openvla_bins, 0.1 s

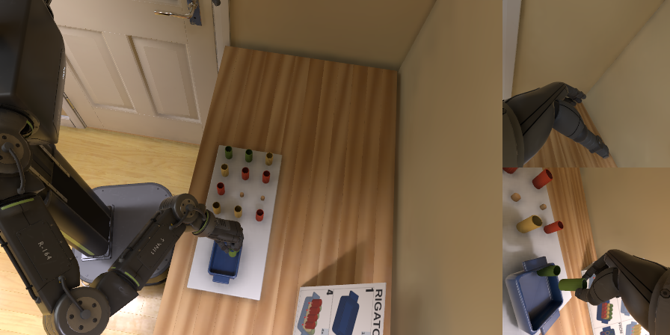R -47 202 1051, 12 78 61, 97 -23 10, 8, tips 13 25 104, 13 53 105, 6 38 53, -8 36 47, -18 35 43. L -48 -372 870, 79 61 12, -46 70 -54, 81, tips 13 10 103, 18 -89 104, 3 -89 105, -11 -90 102, -24 -88 86. Camera 1165, 2 -42 -91

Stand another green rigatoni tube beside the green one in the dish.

128 129 131 128 129 128 0 128 128 128 128 129 128 128 128 128 128 128 128 128 128 128 128 128 128 128 128 128 255 128 128 128 128 128 128 128 128 128 128 128 128 128 128 128
